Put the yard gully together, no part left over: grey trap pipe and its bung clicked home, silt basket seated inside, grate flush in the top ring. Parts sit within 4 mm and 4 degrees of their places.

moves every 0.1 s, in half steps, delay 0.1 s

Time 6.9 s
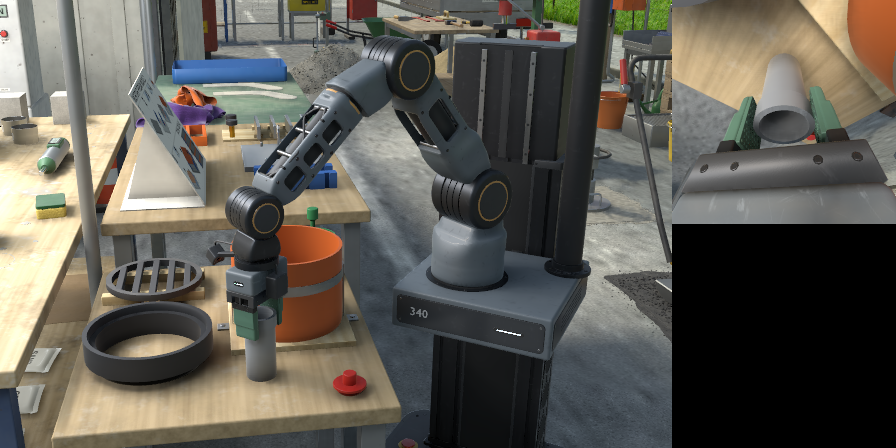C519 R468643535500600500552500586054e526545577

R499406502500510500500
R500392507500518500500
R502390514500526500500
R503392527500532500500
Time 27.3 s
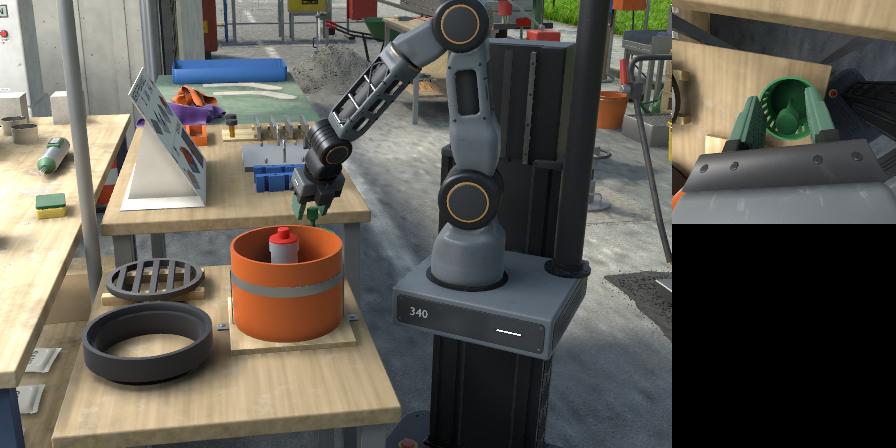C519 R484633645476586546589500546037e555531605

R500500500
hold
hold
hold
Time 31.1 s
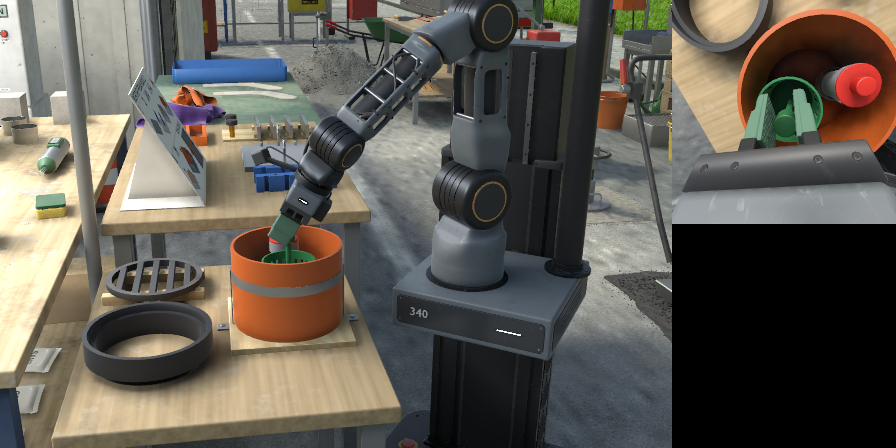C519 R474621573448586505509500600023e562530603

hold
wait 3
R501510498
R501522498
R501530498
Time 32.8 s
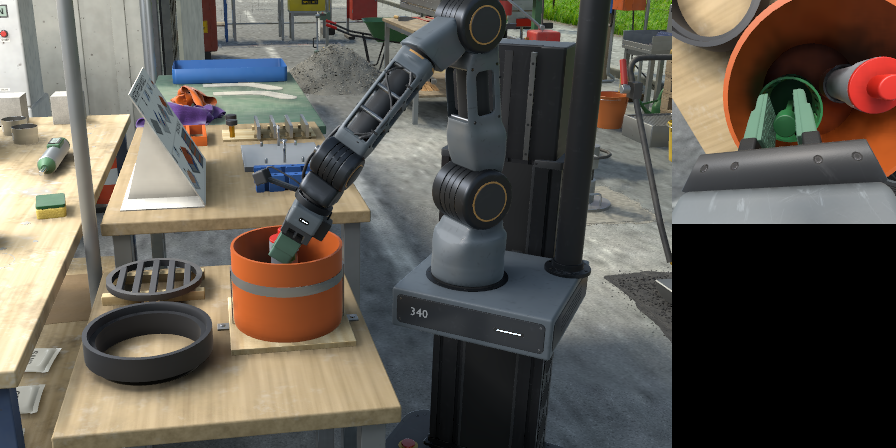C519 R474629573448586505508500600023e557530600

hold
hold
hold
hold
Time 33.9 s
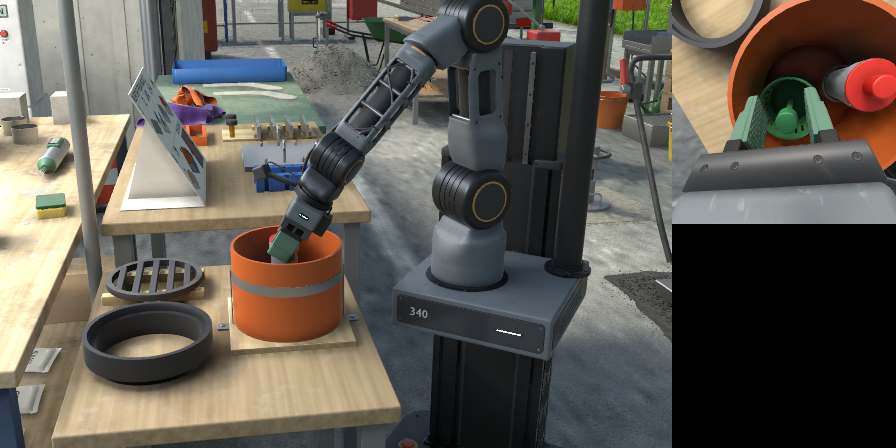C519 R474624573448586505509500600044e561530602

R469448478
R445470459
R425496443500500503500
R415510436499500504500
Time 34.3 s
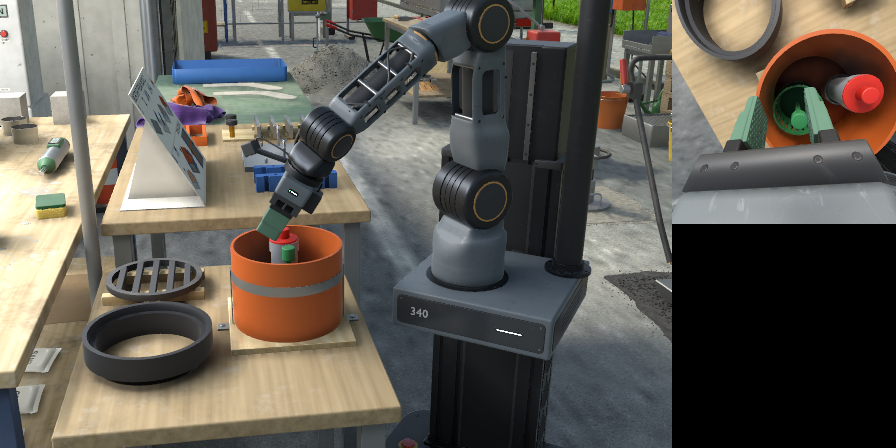C519 R466615567448586505508500600047e555531599

R412520434501498506500
R412528434501498506500
R414534435500500507500
R413538436500500507500
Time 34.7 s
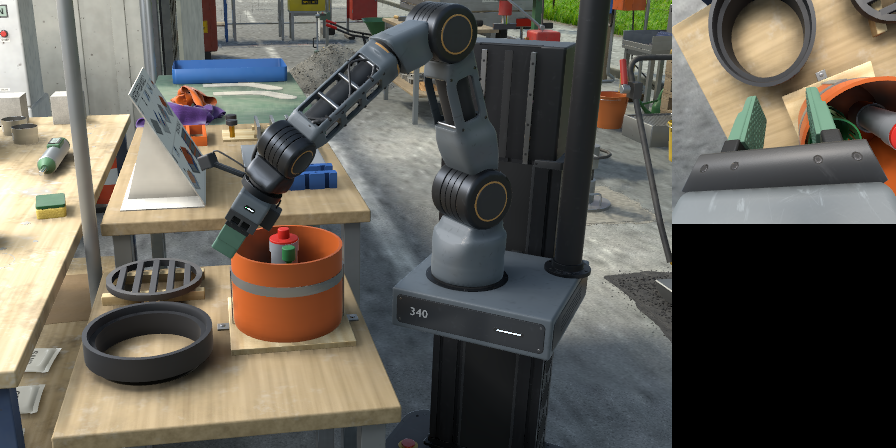C519 R448619553446584505508499600047e537536587

R415540436500498507500
R417542437500498507500
R418546440
R418550440498500506500
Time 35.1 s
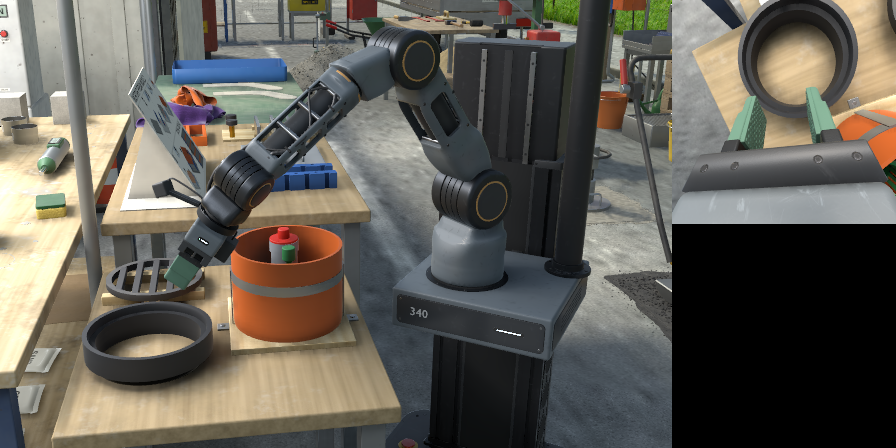C519 R431628540442582505508499600047e521548576

R424552442498498506500
R433550449
R450544463500500503500
R469536478
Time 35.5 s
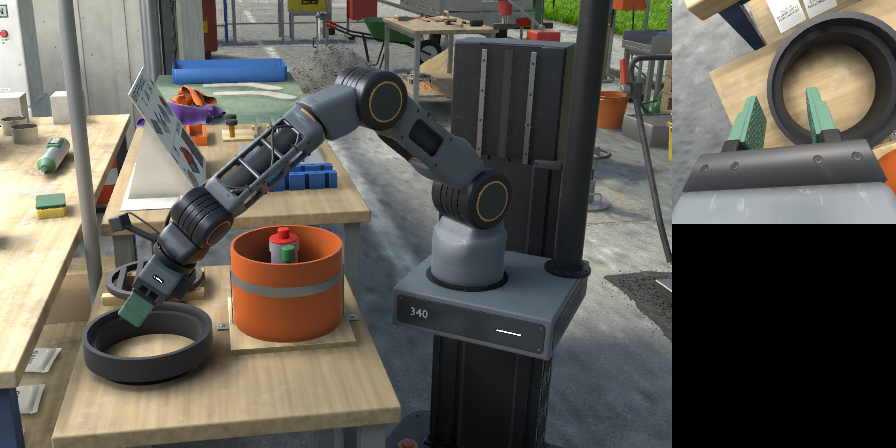C519 R416638529441580504507500600047e509563568

R487520491
hold
hold
R500498500
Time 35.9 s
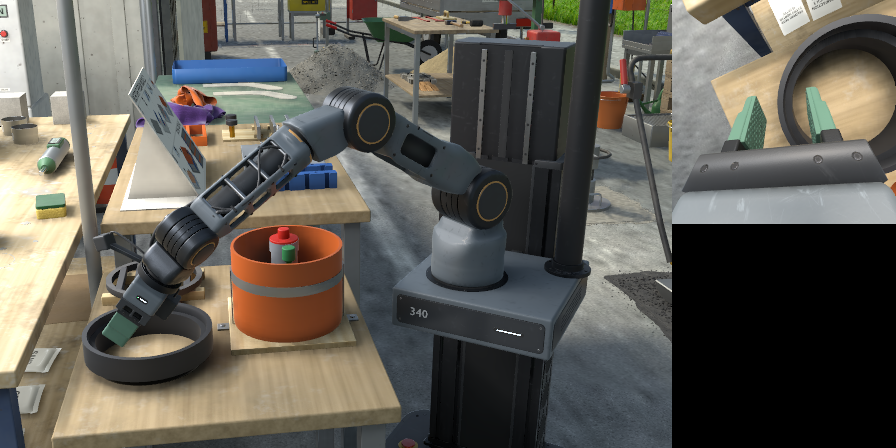C519 R414642527440580505508500600047e508565567

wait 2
R502512497
R503528495500498500500
R503546495
R502556497
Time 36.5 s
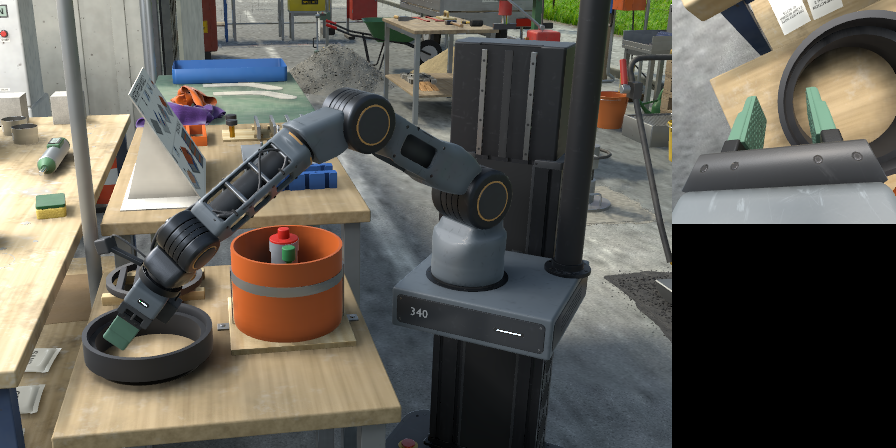C519 R414645526440580504507500600047e507568566

R501558498
R501552498499500502460
R500538500499500502460
R500528500500500500460
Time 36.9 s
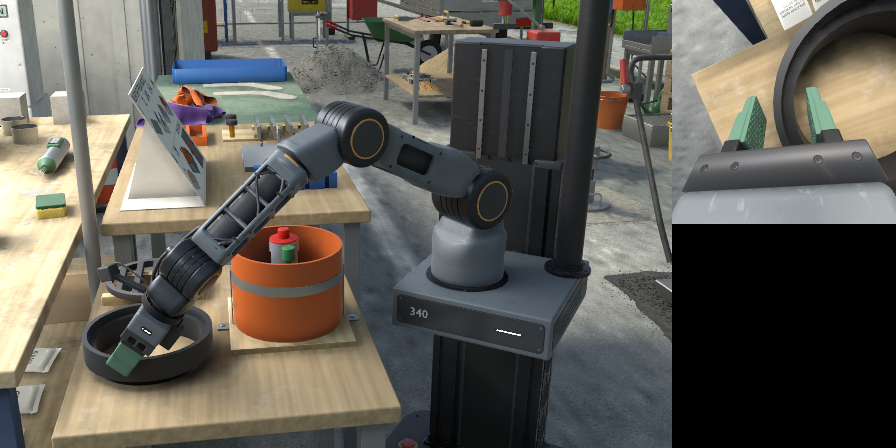C519 R415657526439580504507500600047e505573564

R500512500
R500506500500500500460
R500500500
hold
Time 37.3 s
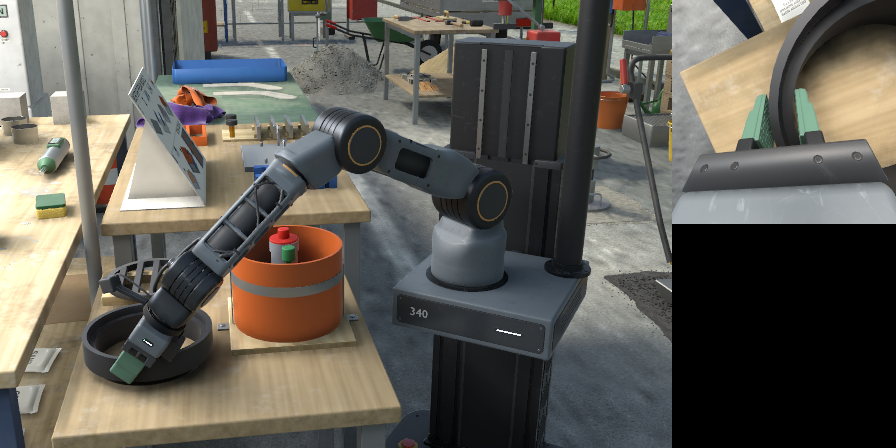C519 R415659526440580504507500600023e504574564

hold
hold
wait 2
R500482500
R500458500
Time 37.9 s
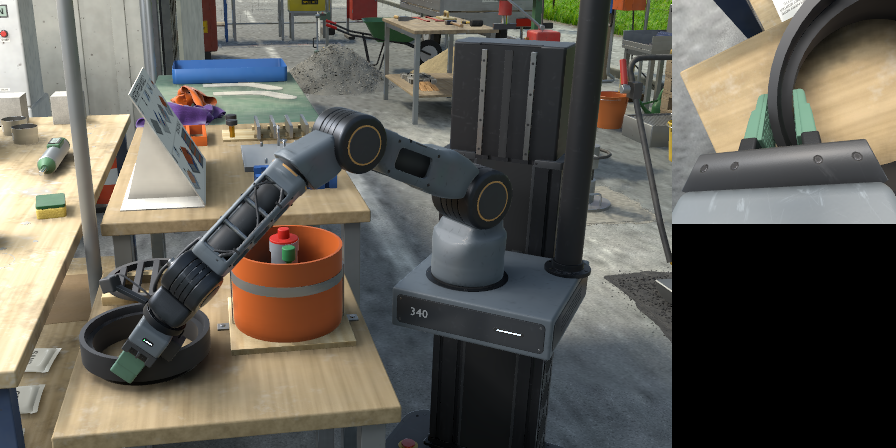C519 R415659526440580504507501600023e504573564

R500424500
R502400501503502500500
R502386501
R505384503503502500500
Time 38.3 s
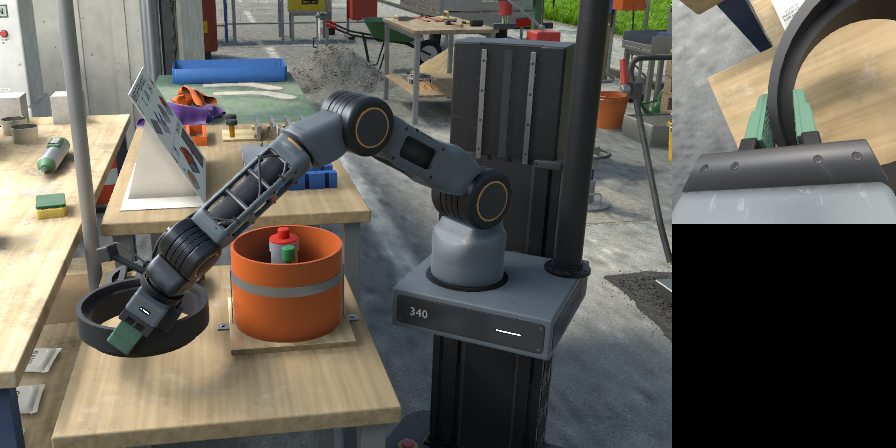C519 R415640526440580504508501600023e509564567

R514388508503504500500
R527392517
R547402528502504501500
R563416539503504502500
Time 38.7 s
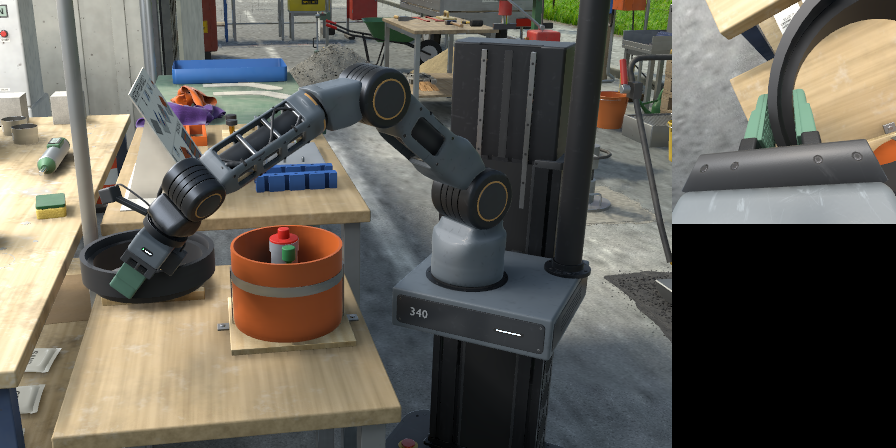C519 R420618529440580505510502599023e517553572

R579434548504506501500
R588450552
R593464555503504500500
R595476556503504500500
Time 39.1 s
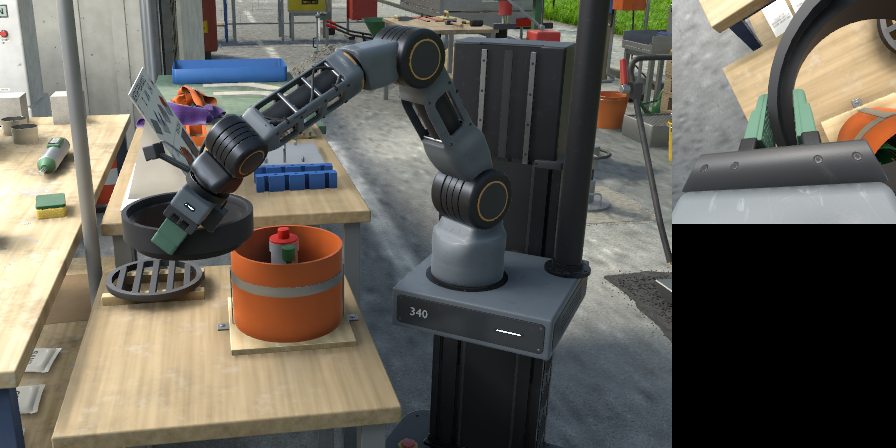C519 R437607539439579507514502599023e533539582

R598490559504506498500
R598500559504506498500
R600510560
R595520556503502500500
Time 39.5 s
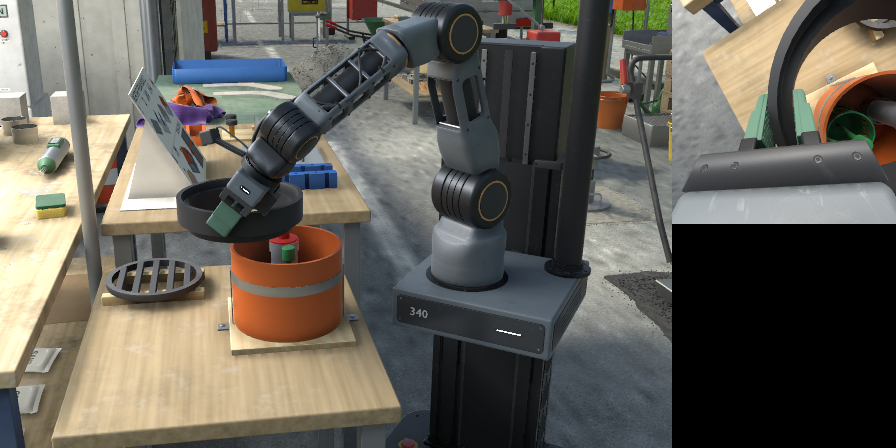C519 R457606552440579509517502598023e550532593

R577528547
R558534533
R532536517
R513536506
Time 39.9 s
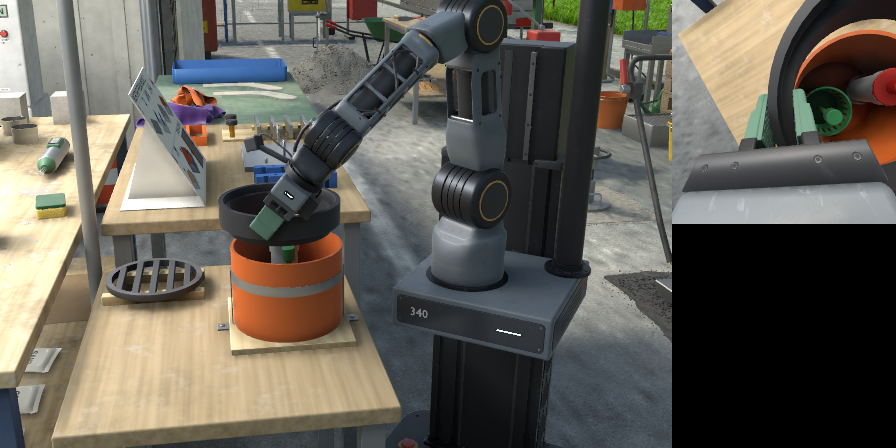C519 R469613559440579509518502598023e558530599

R502522501
hold
hold
R506508499
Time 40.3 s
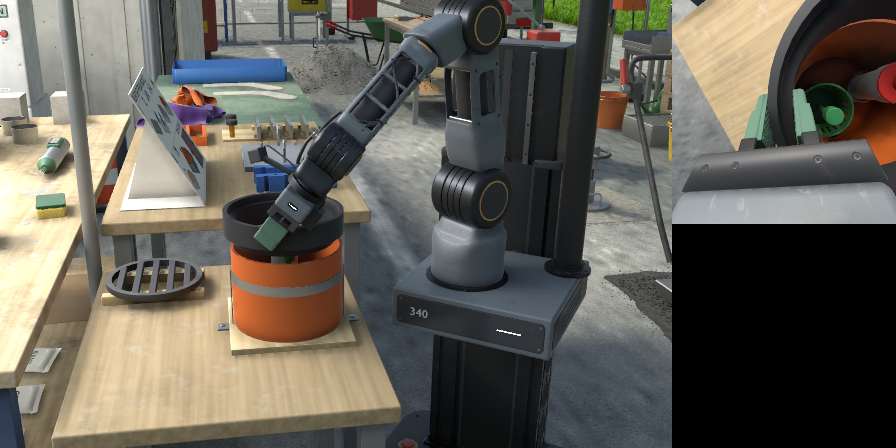C519 R469616559440580510518501598023e556531598

R508518499
R508524499506500499500
R503524500
R500522500
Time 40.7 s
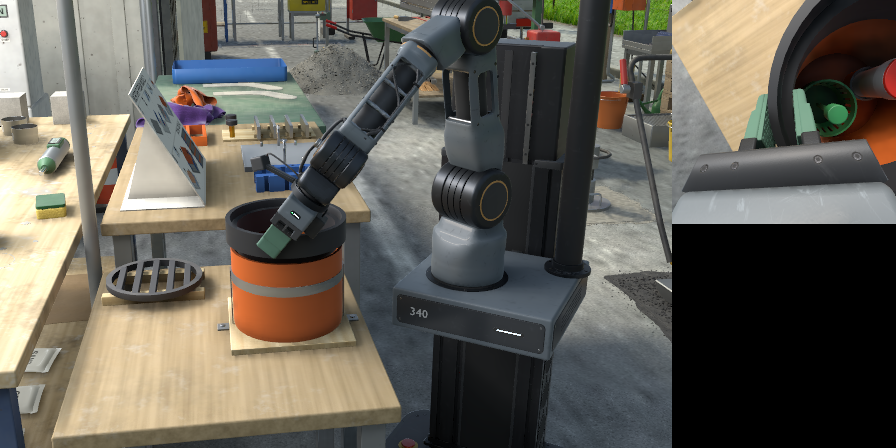C519 R470621559440580510518500598023e554531596

R500518500
hold
hold
R500498500
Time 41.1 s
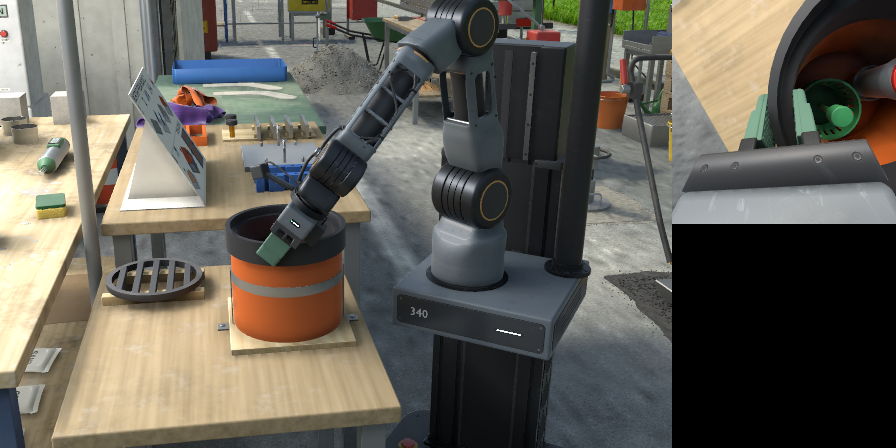C519 R470623559441580510518500598023e553531595

hold
R500498500503500500500
hold
R500500500500500500516
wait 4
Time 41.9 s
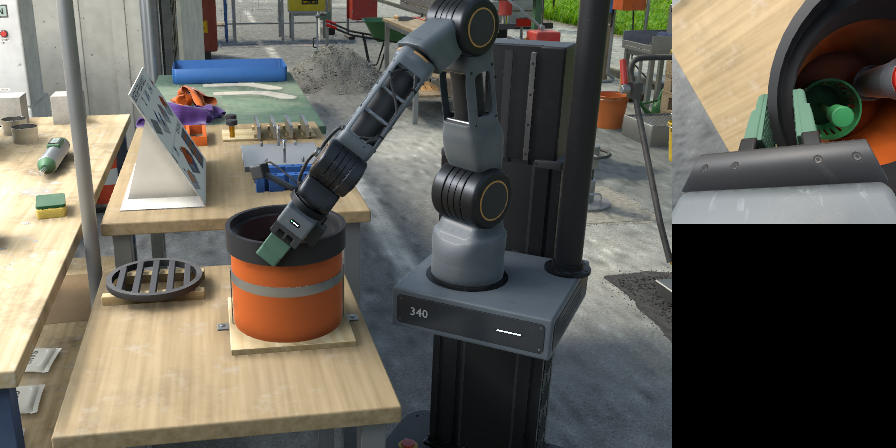C519 R470623559441580510518501598023e553531595

hold
hold
hold
hold
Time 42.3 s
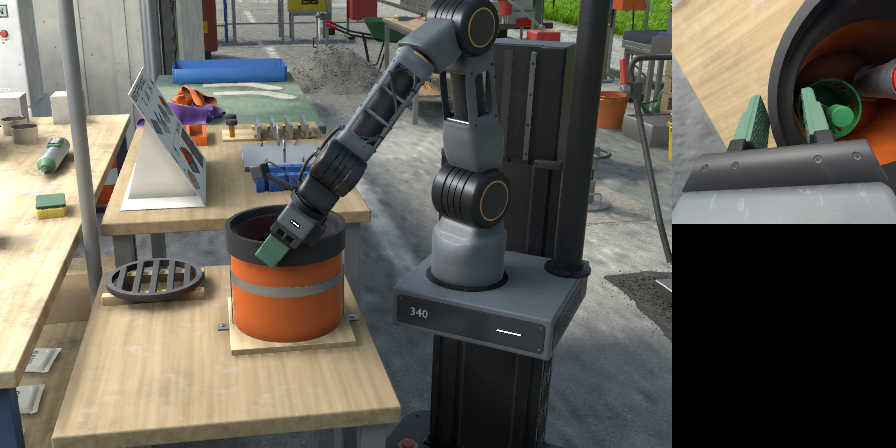C519 R470623559441580510518500598039e553531595

hold
R500482500
R502462501
R502444501
R498440503500502500485
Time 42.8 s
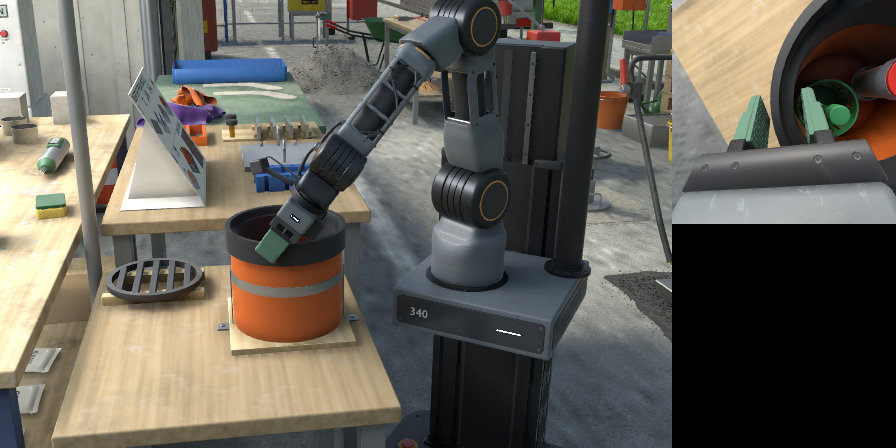C519 R471618559441580510518500598039e557531598

R480448518
R462462537500506500500
R440478558500514500500
R425488572500522500500
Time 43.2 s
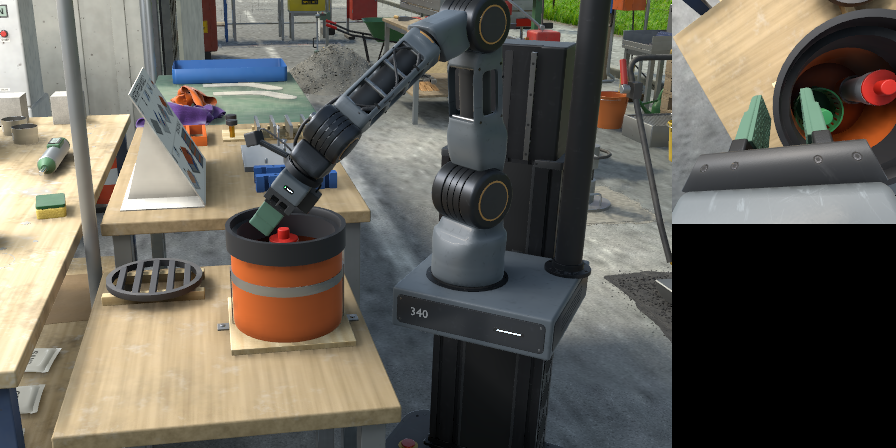C519 R465608564441580512521501598027e557530599

R417498581500532500500
R415502582500542500500
R415508582500548500500
R417512584501552498500
